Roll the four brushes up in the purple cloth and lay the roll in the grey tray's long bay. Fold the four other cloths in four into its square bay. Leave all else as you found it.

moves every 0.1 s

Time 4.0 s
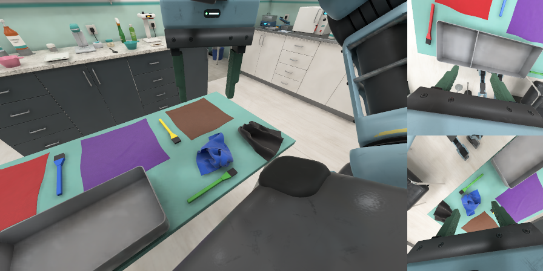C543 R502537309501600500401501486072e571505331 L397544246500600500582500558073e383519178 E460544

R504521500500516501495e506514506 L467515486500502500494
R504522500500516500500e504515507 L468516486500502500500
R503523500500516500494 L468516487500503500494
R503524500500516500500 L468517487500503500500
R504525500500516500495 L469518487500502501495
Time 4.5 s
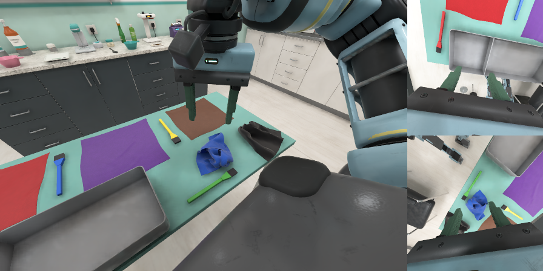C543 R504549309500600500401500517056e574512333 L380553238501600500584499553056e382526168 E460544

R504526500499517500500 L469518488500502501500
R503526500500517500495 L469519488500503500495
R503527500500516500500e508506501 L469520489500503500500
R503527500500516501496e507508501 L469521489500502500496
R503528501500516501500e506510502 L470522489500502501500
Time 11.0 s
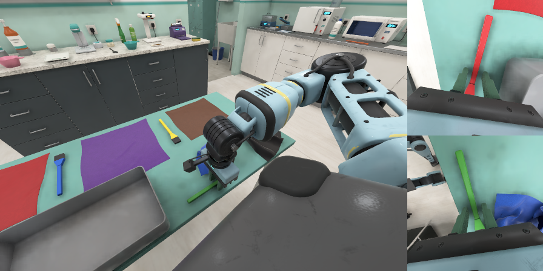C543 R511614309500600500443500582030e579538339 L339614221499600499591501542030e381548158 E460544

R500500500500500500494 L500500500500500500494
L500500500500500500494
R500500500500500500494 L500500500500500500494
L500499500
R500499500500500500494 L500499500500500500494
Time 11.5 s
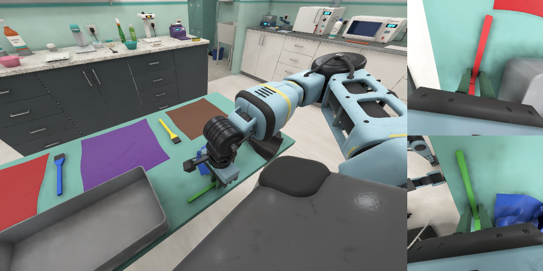C543 R511614309500600500443500582012e579538339 L339614221499600499591501542014e381548158 E460544

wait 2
R500500500500500500496 L500500500500500500495
hold
L500500500500500500497
R500500500500500500504
L500500500500500500497
L500500500500500500497
L500500500500500500497
L500500500500500500497
L500500500500500500497
L500500500500500500497
L500500500500500500497
L500500500500500500497
L500500500500500500497
L500500500500500500497
L500500500500500500497
R500498500 L500497500500500500497
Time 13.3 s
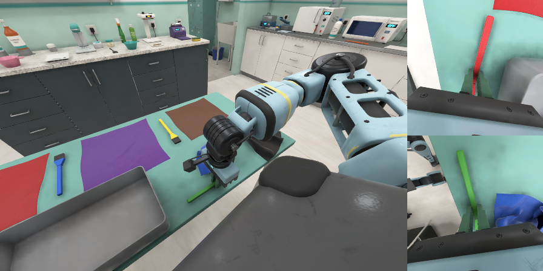C543 R511613309500600500443500582011e579538339 L339614221499600499591501542011e381548158 E460544

R500491500 L500488500500500500497
R501482500 L500477500500500500497
R500473500 L500465499500500500497
R500468500 L501457500500501500497
R499468500 L505455502500502500497
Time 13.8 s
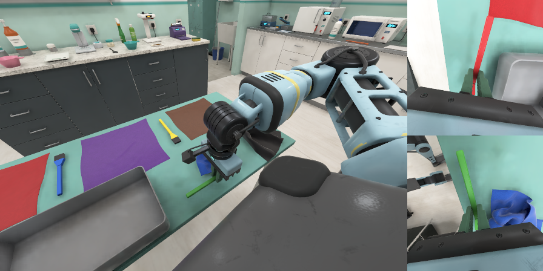C543 R511603309500600500443500582011e581534338 L339600221499600500591501542011e381545157 E460544

R497471501e499484497 L510457505500504500497
R493476502 L519463511500509500504
R489482502 L528471516500514499500
R488487502 L533478518500516499500e499491505
R488488503 L535483518500516500500e499491506
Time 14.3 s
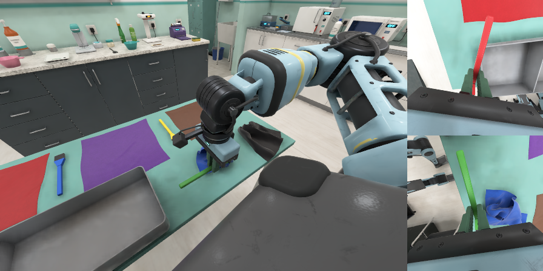C543 R507591309500600500443500582011e578528338 L350582228500600500597500524011e381540158 E460544

R488490502e494495502 L535489518500516500500e499494508
R488492501e488496501 L535495518500517499500e498497510
R487493500 L535498518500517499500
R486492500 L535498518500516500500
R488495500 L535501518500516500500
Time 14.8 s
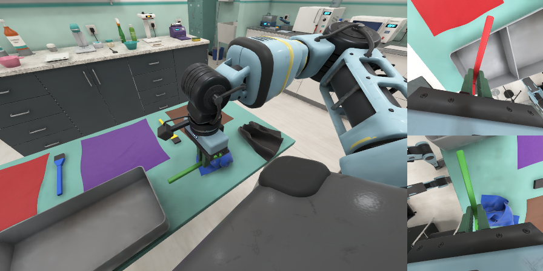C543 R501586310500600500443500582011e571524338 L369578238500600500600500494011e380538163 E460544

R488494500 L535500518500517500500
R488494499 L536501517500517499500
R487494499 L535500517500516499500e499496518
R487495499 L535500517500516500500e499495520
R487496499 L535500517500516500500e499496521
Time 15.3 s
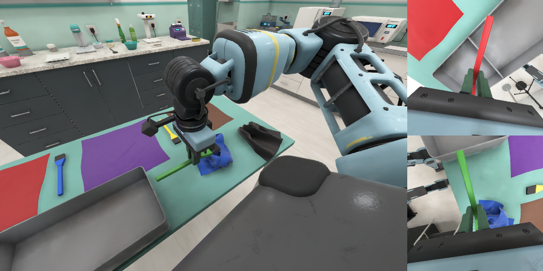C543 R494584310500600500443500582011e564522339 L388579248500600500593500463011e379537173 E460544

R488497498 L535501516500516500500e499498523
R487496498 L535499517500517500500e500497524
R487496498 L535500516500517500500e501497526
R487497497 L535500516500516500500e504496525
R487498496 L535500516500516500500e504497528
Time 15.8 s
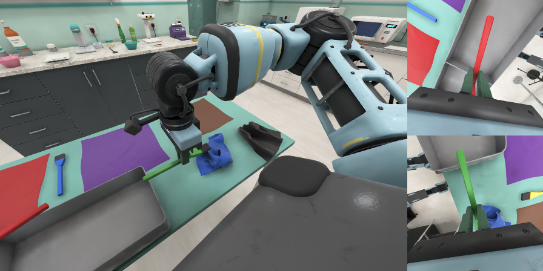C543 R487582309500600500443500582011e557520338 L407579257500600500577500437011e380535186 E460544

R488498496 L535500515500516500500e505498529
R489499497 L532500513500515499500e506497526
R490499497 L526500511500513499500
R492500497 L520500509500509500500
R495500498 L514500506500506500500
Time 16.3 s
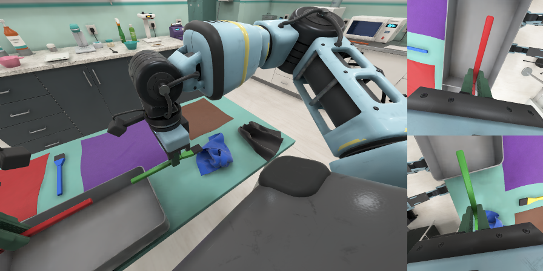C543 R481581307500600500443500582011e551519337 L422578264500600500559500419011e383533199 E460544

R498500500
L502500501
L500500500
hold
B501500500
B508498500
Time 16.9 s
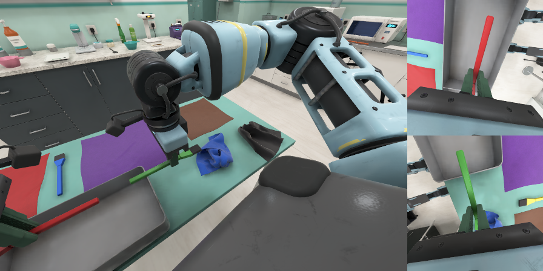C543 R481581307500600500443500582011e551519337 L424578265500600500557500418011e383534201 E460544

B521495500
B535491500
B547488500
B554486501
B558485501
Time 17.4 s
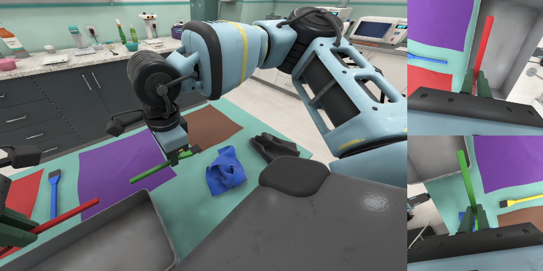C543 R481581307500600500443500582011e552519334 L424578265500600500557500418011e384533198 E460544

B558485500
B555486500
B547488500
B537491500
B524494500
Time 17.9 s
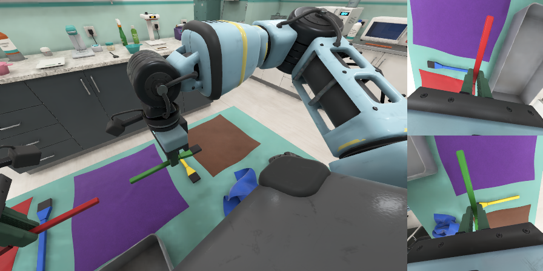C544 R481581306500600500443500582011e552519335 L424578265500600499557499418011e384533199 E460544

B510497500
hold
hold
hold
hold
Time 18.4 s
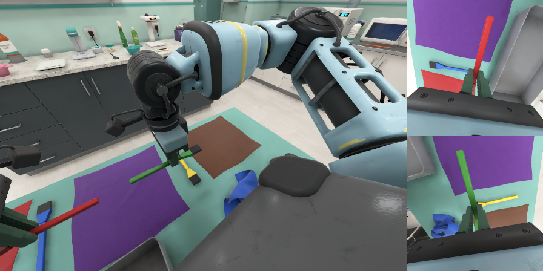C543 R481581307500600500443500582011e551519338 L424578265500600500557500418011e383534201 E460544

hold
hold
hold
E507500
E529502
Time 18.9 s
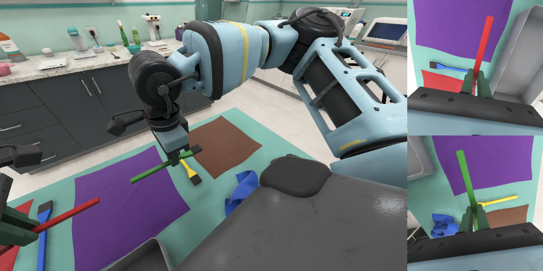C543 R482581307500600500444500583011e552519337 L425578266500600500556500417011e383534202 E461544

E562503
E594505
E614506
E616507
E598506
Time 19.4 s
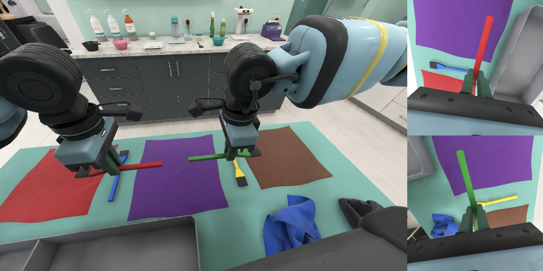C545 R523580306500600500492500600011e598518298 L453578299500600500509500400011e385533264 E490545

E565504
hold
hold
hold
hold
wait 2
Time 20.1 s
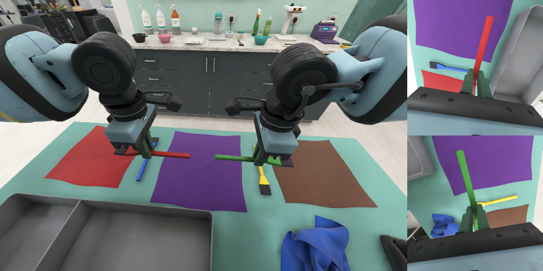C546 R535580302500600500509500600011e609518281 L465578306500600500492500400011e392533283 E500546

R504501501 L508503502
R507501503 L518506504
R512503505 L527511505
R514503507 L532515506500501500500
R514503507 L533519506
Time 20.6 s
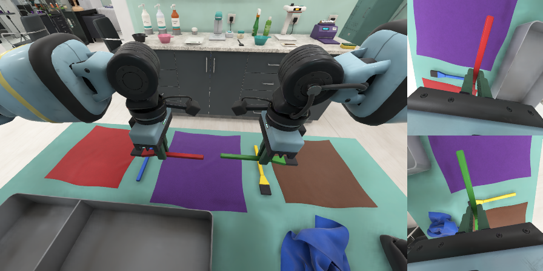C546 R540581304500600500509500600011e612520279 L475582308500600499491499400011e401535288 E500546

R514504508500501500500 L532521506
R513504508 L529525505e527509511
R512504509 L527528504
R510505510 L523530503
R509505510 L519533502
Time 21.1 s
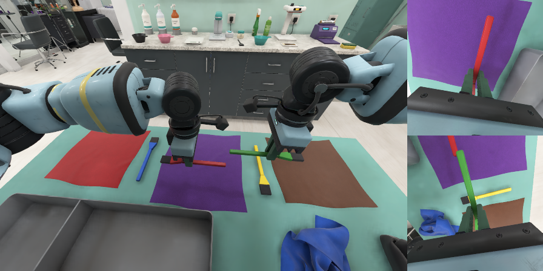C546 R546583309500600500509500600011e616523277 L490596311499600499491499400011e415541294 E500546

R507504509 L513532501
R505503507 L508528500
R502503505 L504522499
R501502504 L502516499
L501508500
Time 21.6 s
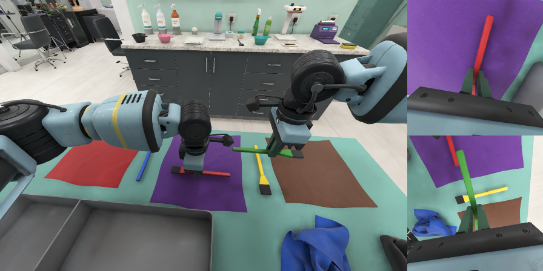C546 R548585312500600500509500600011e616524277 L495610311500600500491500400011e420549295 E500546

hold
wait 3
L500500500
L500502500
L500503500
L500504500e500499500
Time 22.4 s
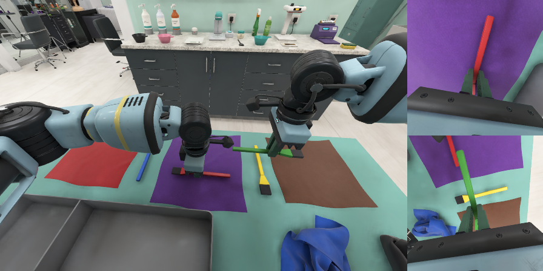C546 R548585312500600500509500600011e616524277 L495611311500600500491500400011e420550295 E500546

L500504500e499498500
L500503500
L500503500
L500503500
L500504500
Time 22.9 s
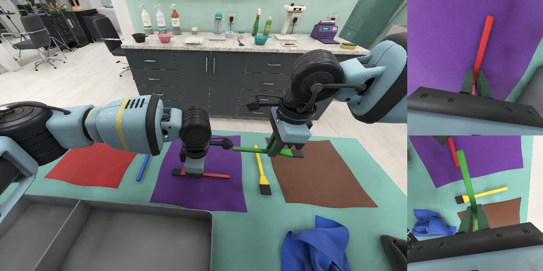C546 R548585312500600500509500600011e616524277 L495613311500600500491500400011e420550295 E500546

L500504500
L500500500
L500500500500500500500
hold
hold
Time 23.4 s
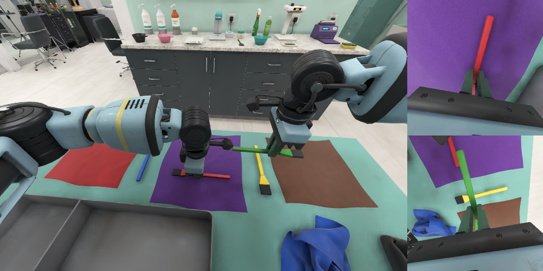C546 R548585312500600500509500600011e616524277 L495613311500600500491500400011e420550295 E500546

hold
hold
L500500500500500500510
hold
L500499500500500500503
hold
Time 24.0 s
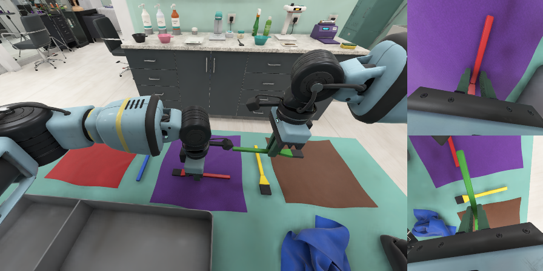C546 R548585312500600500509500600011e616524277 L495613311500600500491500400022e420550295 E500546

hold
hold
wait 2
R499500501 L499488500
R497500501 L499476500500500500506
R491500502 L496467501500498500500
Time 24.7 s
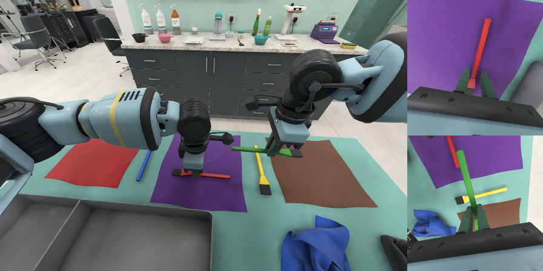C546 R547585312500600500510500600011e616524278 L495606311500600500491500400028e419547295 E500546

R485501502 L492464503500495500506
R482503502 L484472506500490500500
R482504501 L478484508500485500500
R483505501 L476491509500483500500e481493494
R485505501 L476493510500483500503e480492493
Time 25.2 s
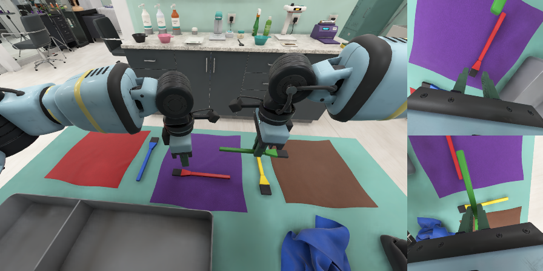C546 R538587313500600500510500600011e609524283 L485595314500600500515500401034e411541293 E500546

R486505500 L476496510500483500500
R486505500 L477497510500483500500
R486504500 L478497509500483500500
R486504501 L478497509500483500500
R486505501 L478497509500483500500
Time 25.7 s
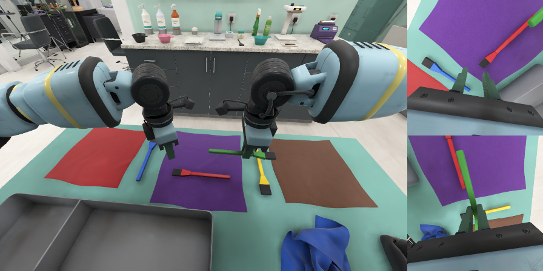C546 R531589314500600500509500600011e603525287 L472593319501600500545500411034e402540289 E500546

R486506500 L479498509500482500503
R486506500e487498506 L480499509500482500500
R485505501 L481499509500483501500
R484505501 L483499508500483501500
R484506500 L485500507500483500500
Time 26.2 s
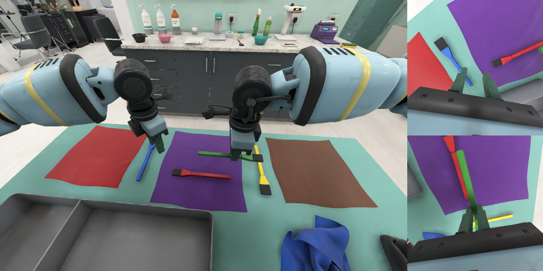C546 R523593314500600500510500600011e595525290 L462592324500600501572501430037e395540286 E500546

R484507501 L486501507500483500500
R483507501 L486502507500483500500e492498495
R482507501 L487503507500483500500
R482508502 L488503506500483500500
R483508502 L489504506500483500500
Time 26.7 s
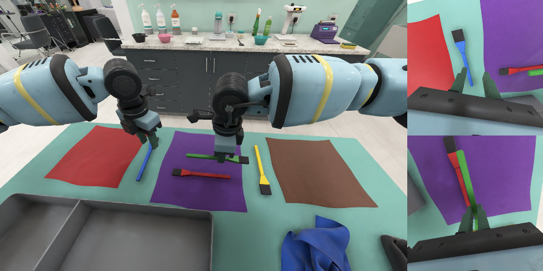C546 R514596314500600500510500600011e587527294 L455593327500600501590500457037e392540283 E500546

R483508502 L489506506500483500500
R482509502 L489507506500483500500
R482509502 L490507506500483500500
R484508502 L492507505500485500500
R486507501 L494506504500487500500
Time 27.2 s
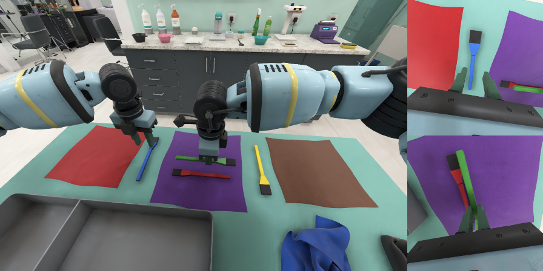C546 R505601315500600500510500600011e578530296 L449597330500600500599500485037e389542282 E500546

R490506501 L496505502500490500500
R493504501 L498504502500493500500
R496502501 L499502501e499497499
L500500500500499500500
hold
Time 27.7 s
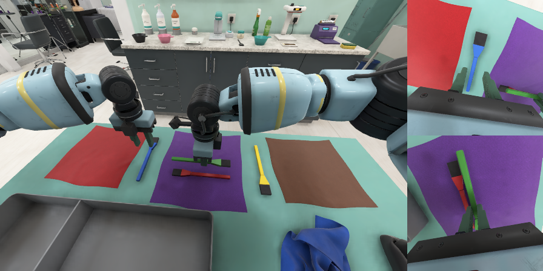C546 R502603316500600500510500600011e574532297 L449598331500600500600500495037e389542281 E500546

hold
R500503500 L500506500
R501506500 L500512500
R501510500 L499518500
R501513500 L499520501
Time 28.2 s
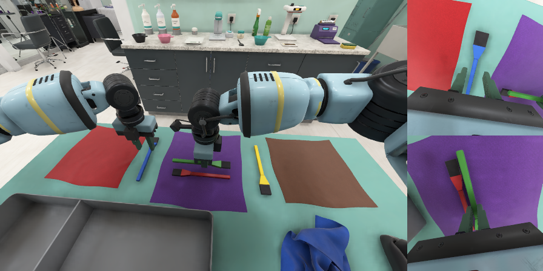C546 R502606316500600500509500600011e574533297 L448604331500600500600500494037e389544282 E500546

R500513500 L499521500500500499500
R500511500 L500518500
R500508500 L499514500
R500506500 L500509500
R500503500 L500505500
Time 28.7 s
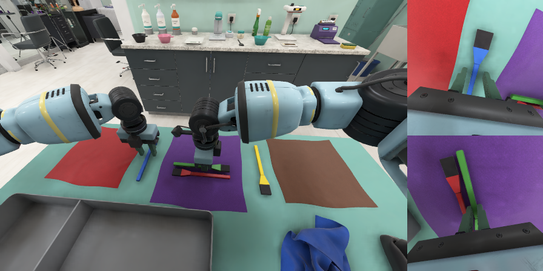C546 R502611316500600500510500600011e574536298 L448612331500600500600500494037e389548281 E500546

hold
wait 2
R500501500
R500502500
R500503500e498497500
R500503500e498497500
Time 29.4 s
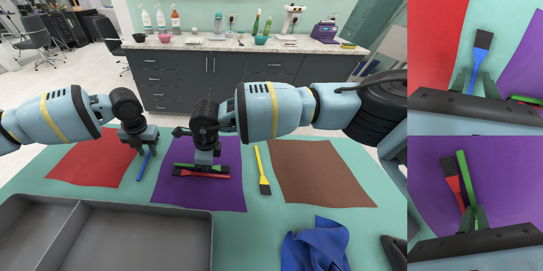C546 R502611316500600500510500600011e574536298 L448612331500600500600500494037e389549281 E500546

R500503500e501502500
R500504500e501502500
R501504500e500501500
R500503500
R500500500
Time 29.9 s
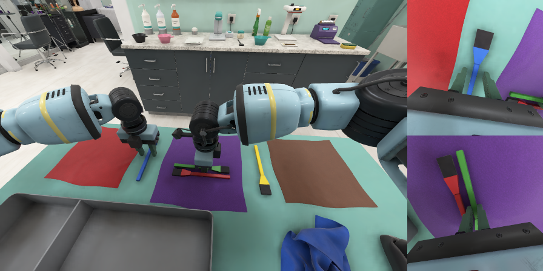C546 R502613316500600500510500600011e574536298 L448612331500600500600500494037e389549281 E500546

hold
hold
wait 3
L500501500500500500494
R500500500500500500510
R500499500 L500501500500500500494
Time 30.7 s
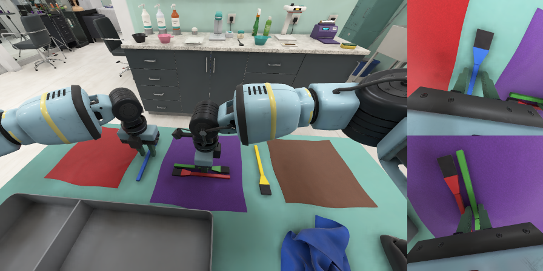C546 R502613316500600500510500600021e573536298 L448612331500600500600500494025e389549281 E500546

L500501500
L500502500500500500494
hold
L500501500500500500494
hold
